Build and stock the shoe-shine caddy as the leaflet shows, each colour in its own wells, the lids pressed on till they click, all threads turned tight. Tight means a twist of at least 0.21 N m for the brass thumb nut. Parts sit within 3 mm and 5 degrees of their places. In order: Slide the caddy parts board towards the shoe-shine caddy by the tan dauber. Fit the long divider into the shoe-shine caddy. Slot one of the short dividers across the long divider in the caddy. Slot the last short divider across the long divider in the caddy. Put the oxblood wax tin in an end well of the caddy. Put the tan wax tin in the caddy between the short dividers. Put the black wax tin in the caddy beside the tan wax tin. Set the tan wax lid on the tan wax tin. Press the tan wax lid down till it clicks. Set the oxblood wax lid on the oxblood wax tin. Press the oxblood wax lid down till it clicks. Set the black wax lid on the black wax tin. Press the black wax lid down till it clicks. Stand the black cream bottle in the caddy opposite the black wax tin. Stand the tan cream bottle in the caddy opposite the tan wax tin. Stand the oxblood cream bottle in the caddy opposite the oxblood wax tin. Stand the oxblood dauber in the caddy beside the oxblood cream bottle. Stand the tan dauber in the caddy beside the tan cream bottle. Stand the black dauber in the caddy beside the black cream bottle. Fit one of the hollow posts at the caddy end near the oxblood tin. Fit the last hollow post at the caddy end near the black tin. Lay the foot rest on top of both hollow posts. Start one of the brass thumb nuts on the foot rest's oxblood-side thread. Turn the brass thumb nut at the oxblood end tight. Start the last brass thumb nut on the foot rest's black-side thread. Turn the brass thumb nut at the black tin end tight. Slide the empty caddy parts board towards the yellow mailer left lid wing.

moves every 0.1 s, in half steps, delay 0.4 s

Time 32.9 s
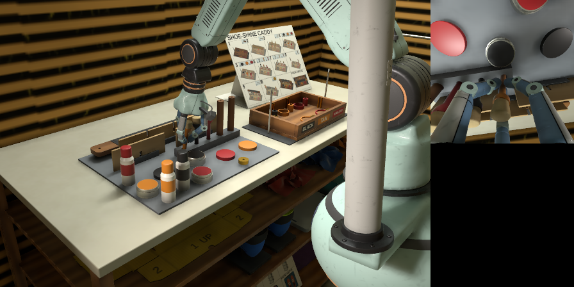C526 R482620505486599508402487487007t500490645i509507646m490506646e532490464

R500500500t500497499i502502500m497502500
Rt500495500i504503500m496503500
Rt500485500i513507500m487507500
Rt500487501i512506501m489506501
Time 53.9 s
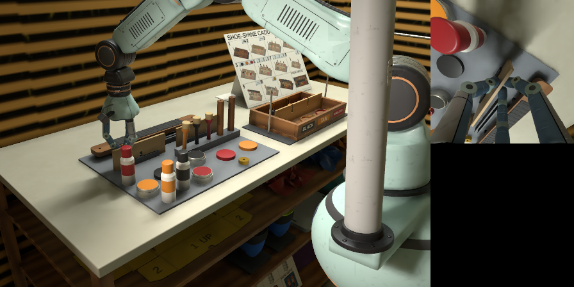C526 R441619488500600500427500569009t500486647i509506647m489507647e509511457

Rt500523487i476485479m526485481
Ri478485481m522487483
hold
Rt500520488
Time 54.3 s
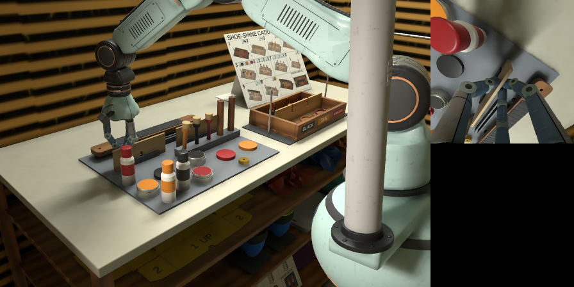C526 R441620488500600500427500569004t500487646i504505646m491505645e509511457

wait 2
R500482500
R500464500
R502446502500502500500
R507432506500504500500
R520420514500512500500
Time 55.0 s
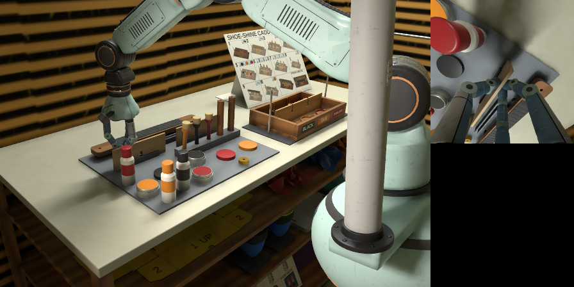C526 R441620488500600500427500569001t500488646i504504645m493504644e509511457

R532416523500522500500
R548422536500526500500
R562434547500526498500
R572446558500528498500
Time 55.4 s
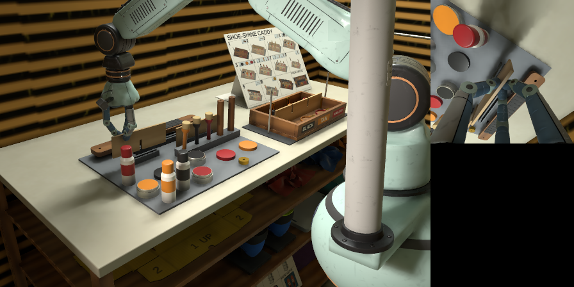C526 R442608489500600500428500570001t500488646i504504645m493504644e512505456

R575460560498528500500
R577470561498526500500
R581476564500528498500
R583480564500528498500
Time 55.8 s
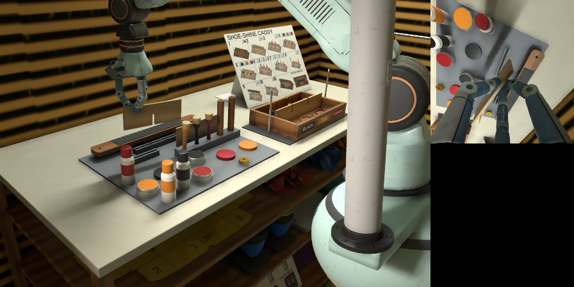C526 R452592496500600501442499582001t500488646i504504645m493504644e522494457

R583484564500526498500
R583486564500526498500
R582486566500528500500
R583488564500528500500
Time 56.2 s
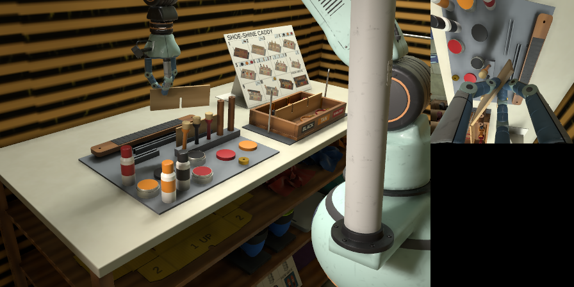C526 R469584510500600500461500592001t500488646i504504645m493504644e532487460

R583488564500526498500
R582486566500528498500
R580486566500528498500
R581486564500526498500
